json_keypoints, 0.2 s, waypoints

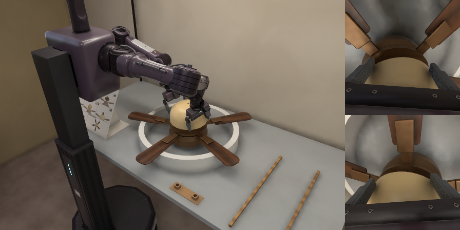R 392 -369 167, 26 12 -96, -93 28 -22, 110. L 450 -183 164, 15 -23 -96, 94 -28 21, 110. Base. Camera -551 -1049 944, 63 57 -53, 65 -76 -4
{"right": {"points": [361.0, -383.1, 281.7, 453.1, -387.4, 181.1, 331.7, -350.9, 152.3]}, "left": {"points": [432.0, -156.3, 279.9, 511.0, -201.7, 178.3, 389.3, -165.3, 150.6]}, "base": [0.0, 0.0, 0.000]}

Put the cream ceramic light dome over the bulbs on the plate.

{"right": {"points": [365.0, -373.7, 280.9, 458.2, -372.9, 181.1, 336.6, -337.1, 152.5]}, "left": {"points": [428.2, -161.7, 278.7, 506.3, -212.1, 178.7, 384.7, -176.0, 150.1]}, "base": [0.0, -0.1, 0.000]}
